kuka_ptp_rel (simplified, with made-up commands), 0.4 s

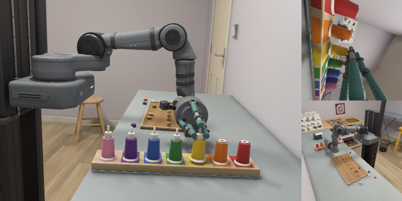R joints -45 53 73 102 -136 108 -9, 526 -230 107, 6 -100 0, 86 5 51, 21. Torso joints 709. Base. Camera 431 -924 335, -5 97 -22, 100 6 5

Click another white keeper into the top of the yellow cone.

PTP_REL {A1 0.16, A2 -0.19, A3 0.71, A4 -0.33, A5 -0.01, A6 -0.10, A7 0.18}
GRIP(33.1)
